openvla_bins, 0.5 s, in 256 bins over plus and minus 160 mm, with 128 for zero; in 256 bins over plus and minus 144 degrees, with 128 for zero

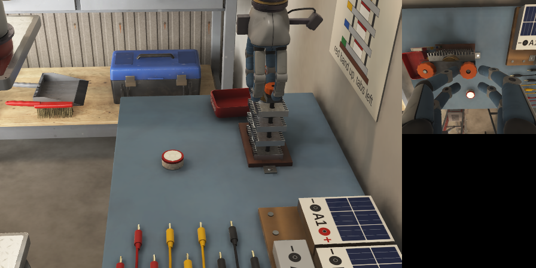R 113 -86 971, 0 84 54, 8 54 -84, 34, tips 19 -25 146, 18 25 147, -18 25 147, -18 -25 147. Camera 1455, 1 -84 -54

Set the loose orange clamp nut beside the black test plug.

128 128 128 128 128 128 51 128 132 128 128 124 128 128 124 128 128 132 128
